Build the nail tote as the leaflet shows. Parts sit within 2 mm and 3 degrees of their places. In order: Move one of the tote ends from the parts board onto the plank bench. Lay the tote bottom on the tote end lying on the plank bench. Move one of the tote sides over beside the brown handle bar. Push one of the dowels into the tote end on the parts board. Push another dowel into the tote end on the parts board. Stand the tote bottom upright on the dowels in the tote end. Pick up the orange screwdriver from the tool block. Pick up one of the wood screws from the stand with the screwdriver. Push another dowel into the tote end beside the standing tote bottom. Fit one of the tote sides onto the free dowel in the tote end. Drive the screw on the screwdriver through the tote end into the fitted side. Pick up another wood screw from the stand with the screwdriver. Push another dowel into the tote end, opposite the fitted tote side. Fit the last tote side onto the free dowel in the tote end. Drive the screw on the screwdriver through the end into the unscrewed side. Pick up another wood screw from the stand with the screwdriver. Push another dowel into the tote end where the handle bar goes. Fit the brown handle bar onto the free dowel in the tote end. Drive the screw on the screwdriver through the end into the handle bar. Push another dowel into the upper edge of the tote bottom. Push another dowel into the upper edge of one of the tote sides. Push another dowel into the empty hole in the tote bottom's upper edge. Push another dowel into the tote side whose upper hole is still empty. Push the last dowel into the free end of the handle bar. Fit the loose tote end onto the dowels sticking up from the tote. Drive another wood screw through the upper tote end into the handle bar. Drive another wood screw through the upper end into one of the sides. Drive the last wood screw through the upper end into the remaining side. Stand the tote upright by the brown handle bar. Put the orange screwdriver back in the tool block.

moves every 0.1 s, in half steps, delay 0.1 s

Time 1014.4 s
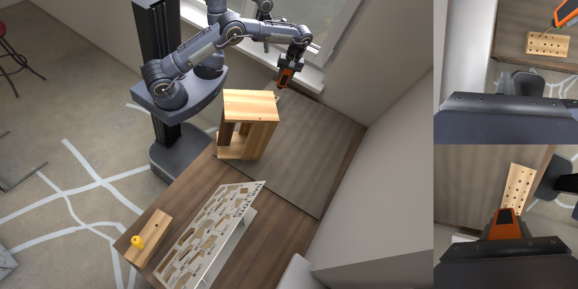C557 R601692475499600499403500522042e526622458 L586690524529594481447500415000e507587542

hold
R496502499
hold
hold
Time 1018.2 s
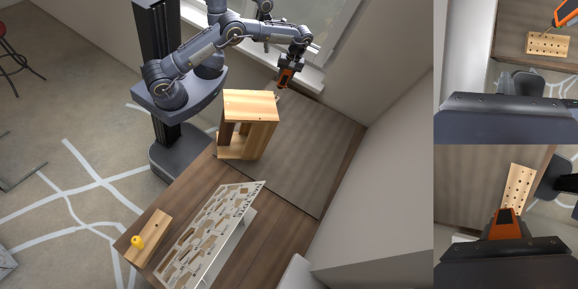C557 R601692475499600499403499523042e526622458 L586690524529594481447499415000e506587542

hold
hold
hold
R496498499
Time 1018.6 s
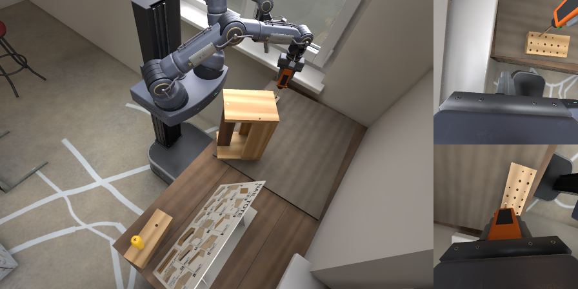C557 R601692475499600499403499523042e526622458 L586690524529594481447499415000e506587542

hold
hold
hold
hold
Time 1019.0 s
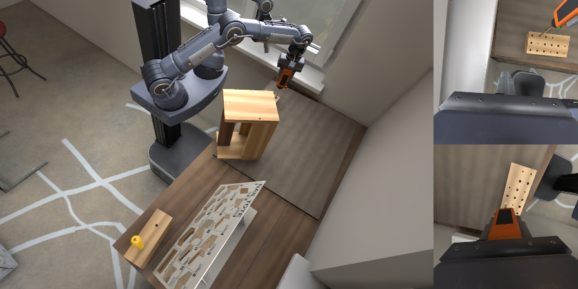C557 R601692475499600499403499523042e526622458 L586690524529594481447499415000e506587542

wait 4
R498496499
hold
R497494501
hold
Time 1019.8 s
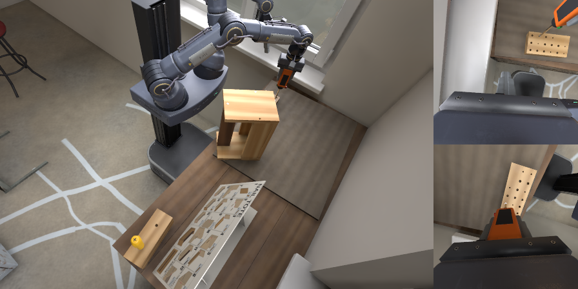C557 R601692475499600499403499523042e526622458 L586690524529594481447499415000e506587542

R496494500
R496494499
hold
R498492499
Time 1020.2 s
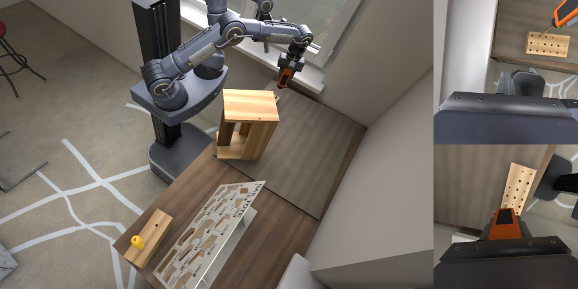C557 R601692475499600499403499523042e526622458 L586690524529594481447499415000e506587542

hold
hold
R496496499
R496494499
hold
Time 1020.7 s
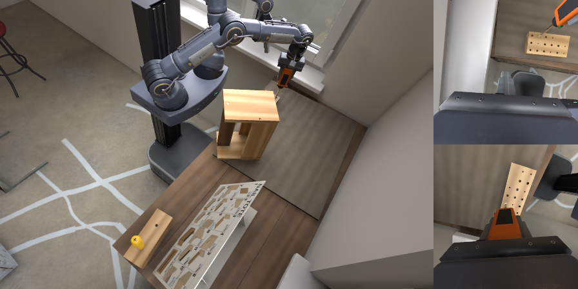C557 R601692475499600499403499523042e526622458 L586690524529594481447499415000e506587542

R496494500
R496494500
hold
R498494499
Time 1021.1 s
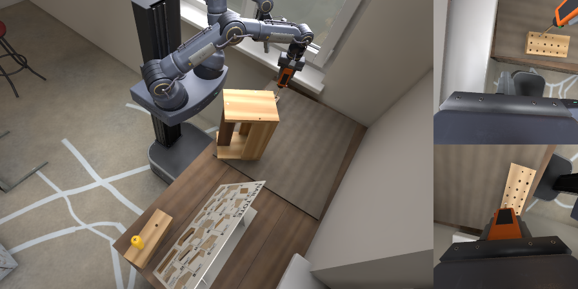C557 R601691475499600499403499523042e526622458 L586690524529594481447499415000e506587542

R498494499
R496494499
R496494499
hold
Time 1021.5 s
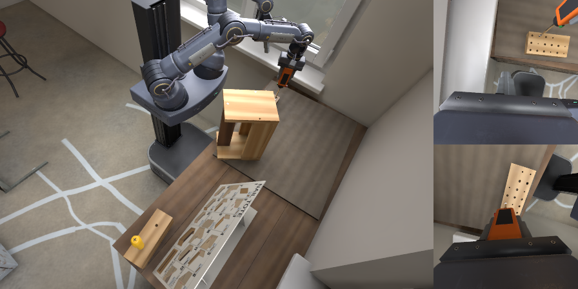C557 R601691475499600499403499523042e526622458 L586690524529594481447499415000e506587542

R497494501
hold
R496494500
hold
hold
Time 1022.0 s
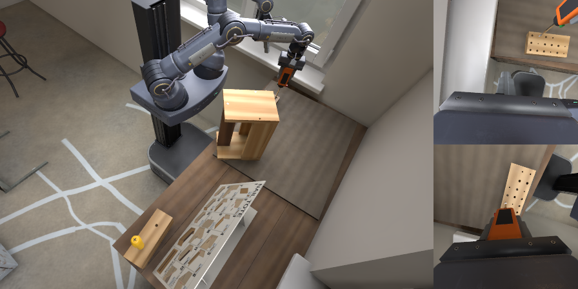C557 R601690475499600499403499523042e526621458 L586690524529594481447499415000e506587542

R498496499
hold
hold
hold
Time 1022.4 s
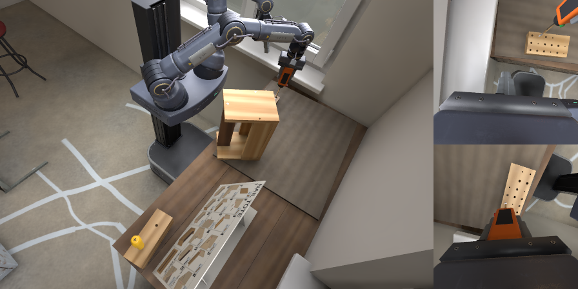C557 R601690475499600499403499523042e526622458 L586690524529594481447499415000e506587542

hold
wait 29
R496482500
R496468500
R496456499
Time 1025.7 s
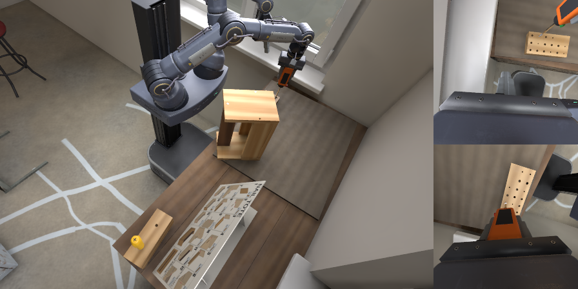C557 R601690475499600499403499523042e526621458 L586690524529594481447499415000e506587542

R496452499
R496454499
R498462499
R498478499
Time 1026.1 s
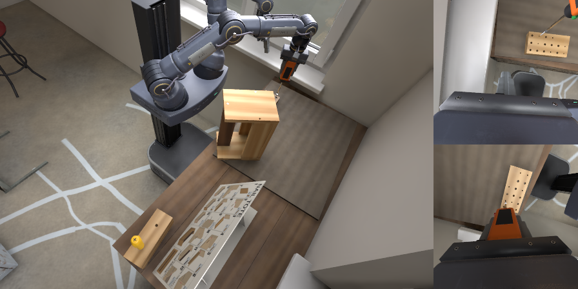C557 R601680475499600499403499523042e525620457 L586690524529594481447500415000e506587542

hold
hold
hold
hold
R490480486499498497500
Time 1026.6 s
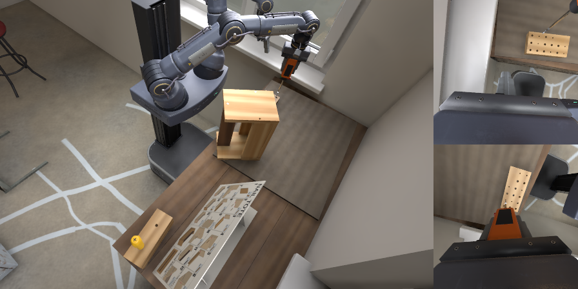C557 R602678475499600499403499523042e526621457 L586690524529594481447499415000e506587542

R486462469497498497500
R475436446494496493500
R467420428492494493500
R461410415494492493500
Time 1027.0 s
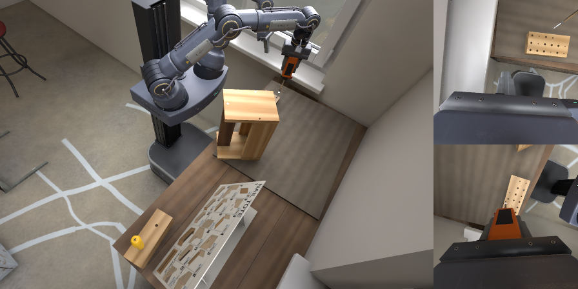C557 R599670468502600496402503520042e522615455 L586690524529594481447499415000e506587542

R455414413493494495500
R452416410495494496500
R451416414495494496500
R450416411496494494500
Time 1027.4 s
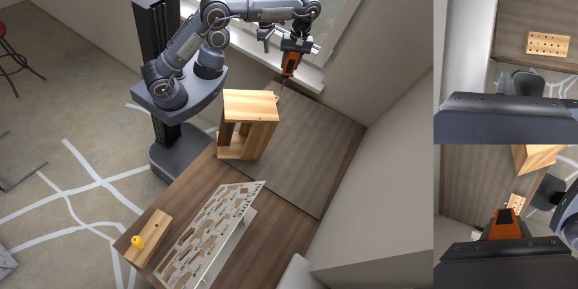C557 R590652450506600493401507515042e510601447 L586690524529594481447499415000e507587542

R447416414495494490500
R449414419495494485500
R455410419495494483500
R455408419494494481500
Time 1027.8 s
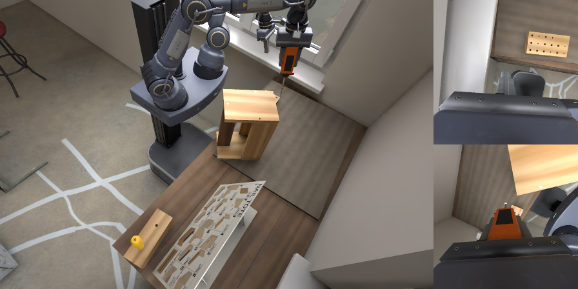C557 R580635432515598490402516510042e496592438 L586690524529594481447499415000e507587542

R454412417495496479500
R450416417496496482500
R441426416497496486500
R430440412498496495500
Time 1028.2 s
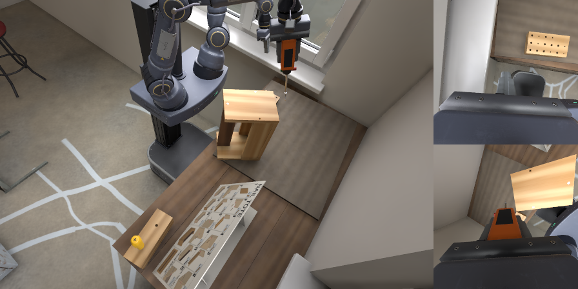C557 R571618415528595488405529506042e482586430 L586690524529594481447499415000e507587542

R421458413500498504500
R418478416505498515500
R423496427507500522500
R452512446508500524500
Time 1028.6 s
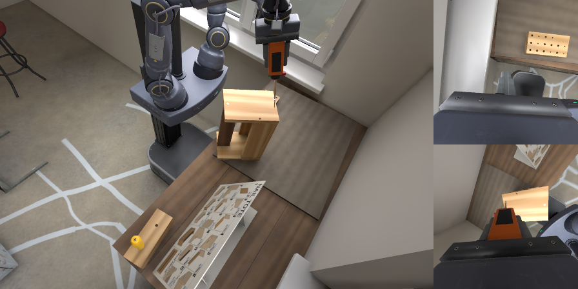C557 R555611397524597490403525505042e472585422 L586689524529594481447500415000e507587542

R484520468507500522500
R506520485506500517500
R513514494504500512500
hold
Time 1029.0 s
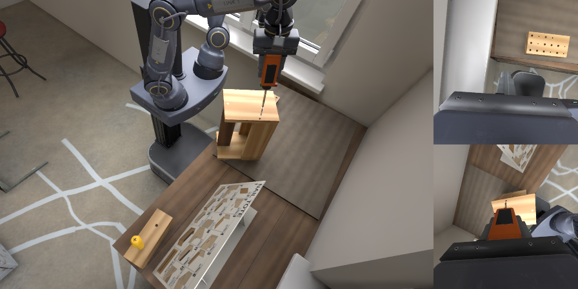C557 R553615391510599495401511506042e478587420 L586690524529594482447500415000e507587542

hold
hold
hold
R497498501
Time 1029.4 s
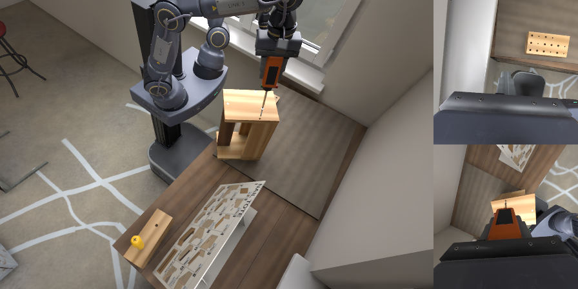C557 R553615391509600496401509506042e481588419 L586689524529594482447500415000e507587542

R497500501
R500502500501500503500
R501502496503500503500
R507504498502500505500
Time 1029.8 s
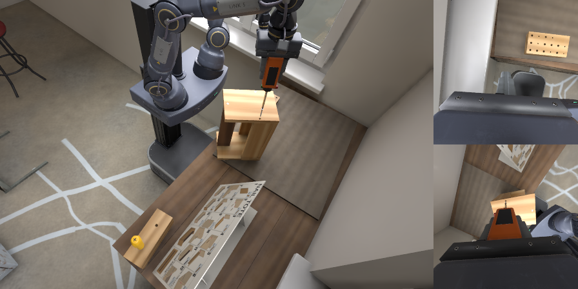C557 R554616390507600496400508506042e482588419 L586689524529594482447500415000e507587542

R503504497503500503500
R502506501501500503500
R501506498501500503500
R500506500
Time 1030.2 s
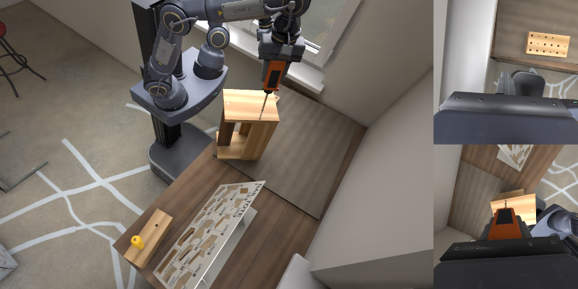C557 R555617390505600498400505506042e485589419 L586690524529594482447500415000e507587542

R501506498501500503500
R501506498501500503500
R501508496503500503500
R503508497503500503500
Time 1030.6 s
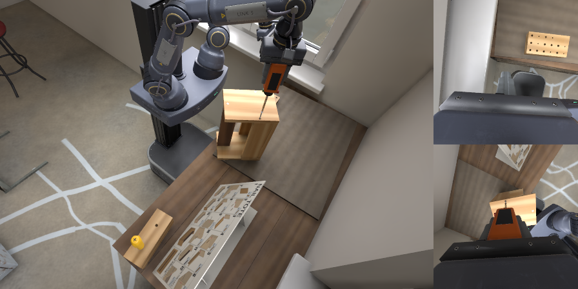C557 R556620389503600499400503506042e487590418 L586690524529594482447500415000e507587542

R503508499501500503500
R499508502
R499508502499500502500
R499506502
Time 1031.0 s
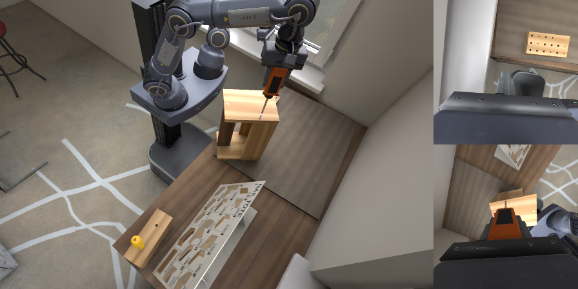C557 R557622389501600500400501506042e489591418 L586690524529594482447500415000e507587542

R499504502
hold
R496500500
hold
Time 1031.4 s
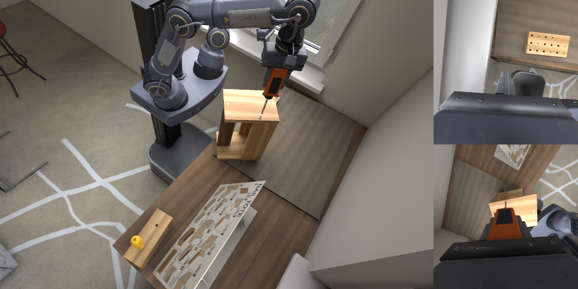C557 R557623389500600499400500506042e489591418 L586690524529594482447500415000e507587542

hold
R497504501
R497510501
R498514499
R497520497502500501500
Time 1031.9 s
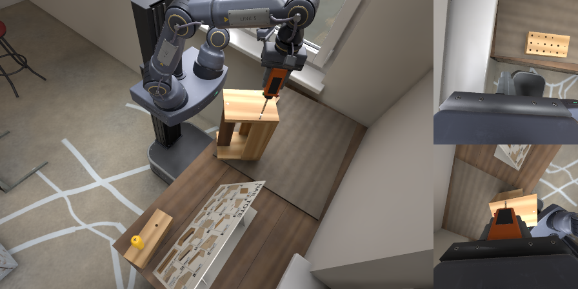C557 R557623389501600499400501506042e489591418 L586689524529594481447500415000e507587542

R499524497
R499528497
R501528498
R501530498
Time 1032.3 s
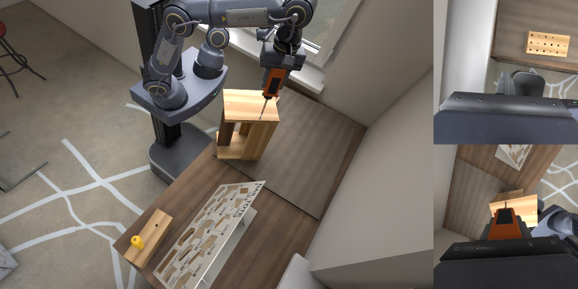C557 R557623389502600499400502506042e488590418 L586689524529594481447499415000e507587542

hold
hold
hold
R500530500
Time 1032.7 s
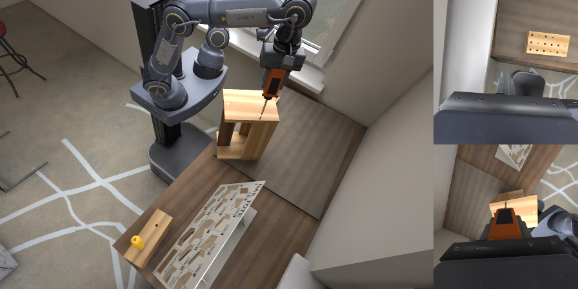C557 R557623389502600498400502506042e487590418 L585690524529594481447499415000e507587542

hold
hold
hold
R501530498
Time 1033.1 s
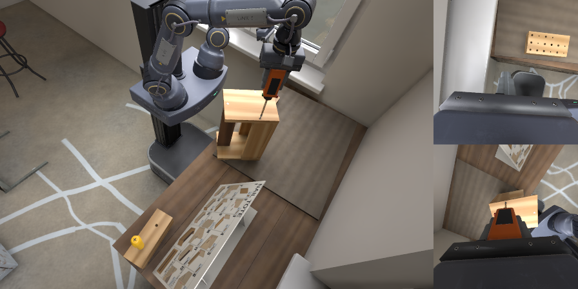C557 R557624389502600498400502506042e487590418 L586690524529594481447500415000e507587542

hold
hold
R500530500
hold
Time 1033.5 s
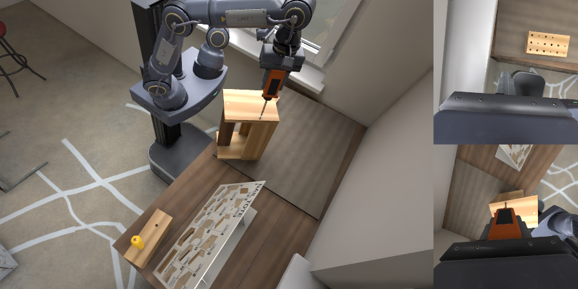C557 R557624389502600498400502505042e487590418 L586689524529594481447500415000e507587542

hold
R501530498
hold
R500530500
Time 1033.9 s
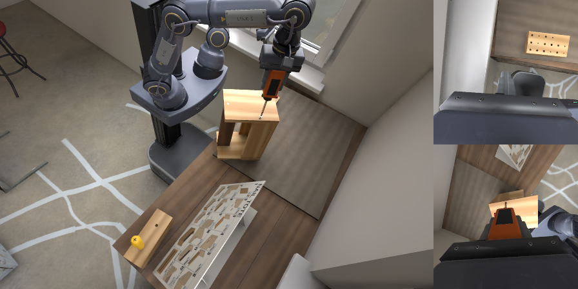C557 R557625389502600498400502505042e487590418 L586689524529594481447500415000e507587542

hold
R500530500
R501530498
R501530498
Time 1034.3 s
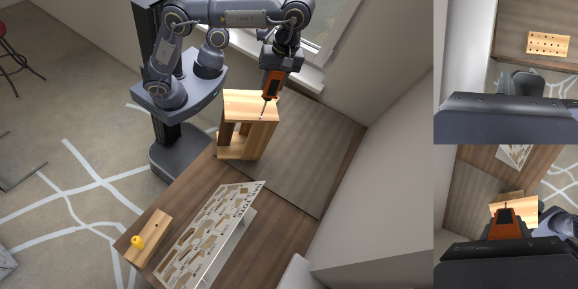C557 R557625389502600498400502505042e487590418 L586689524529594481447500415000e507587542

hold
R500530500
R500532500
hold
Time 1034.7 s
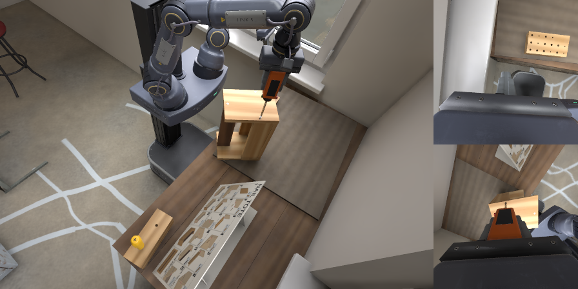C557 R557625389502600498400502505042e487590418 L586689524529594481447500415000e507587542

hold
hold
hold
R501530498
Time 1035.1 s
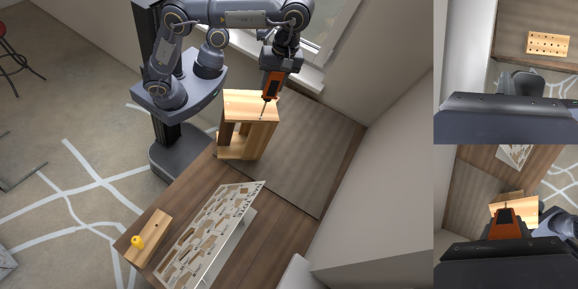C557 R557626389502600498400502505042e486590418 L586689524529594481447500415000e507587542

R500530500
R500532500
hold
hold
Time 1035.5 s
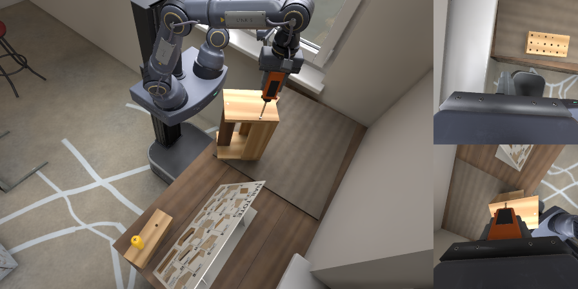C557 R557626389502600498400502505042e486590418 L586689524529594481447500415000e507587542

hold
R501530498
R501532498
hold
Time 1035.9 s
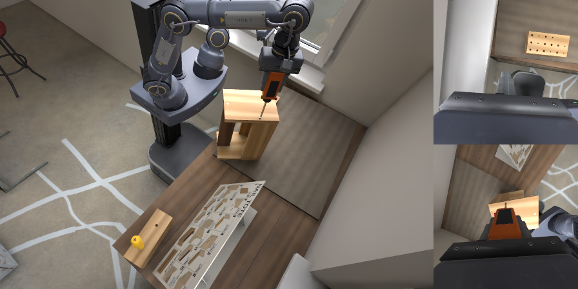C557 R557626389502600498400502505042e486590418 L586689524529594481447500415000e507587542

hold
hold
R500532500
hold
